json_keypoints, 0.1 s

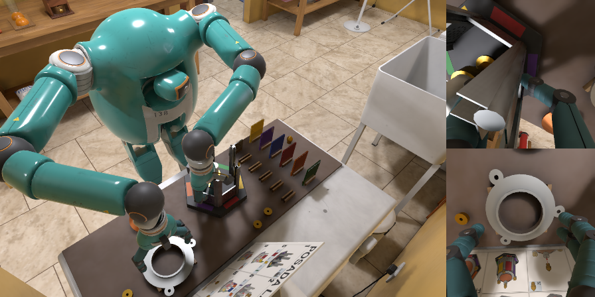R 536 -286 88, -1 1 -100, 0 100 1, 104, tips 0 -61 145, 12 60 147, -12 60 147. L 461 -100 73, -6 9 -99, 47 -88 -11, 0, tips 0 7 145, 12 -8 146, -12 -7 146. Base. Camera 847 -362 777, -51 44 -74, 65 76 0
{"right": {"points": [536.6, -287.5, 207.6, 535.5, -348.0, 86.9, 535.7, -224.1, 88.4], "thumb": [0.0, -60.9, 145.4], "index": [11.5, 60.1, 146.9], "middle": [-11.5, 59.9, 146.5]}, "left": {"points": [467.9, -110.6, 192.2, 465.5, -108.7, 71.8, 456.1, -91.1, 74.0], "thumb": [0.0, 6.8, 144.6], "index": [11.5, -8.1, 145.7], "middle": [-11.5, -7.5, 146.2]}, "base": [0.0, 0.0, 0.000]}

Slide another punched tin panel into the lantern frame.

{"right": {"points": [536.4, -287.6, 207.2, 535.2, -348.3, 86.5, 535.4, -224.0, 88.0], "thumb": [0.0, -61.4, 146.1], "index": [11.5, 60.5, 146.8], "middle": [-11.5, 59.6, 147.2]}, "left": {"points": [467.8, -110.4, 192.9, 465.5, -108.6, 72.5, 456.2, -91.0, 74.6], "thumb": [0.0, -1.2, 141.2], "index": [11.5, -2.0, 143.6], "middle": [-11.5, -0.4, 143.7]}, "base": [-0.1, 0.0, 0.000]}
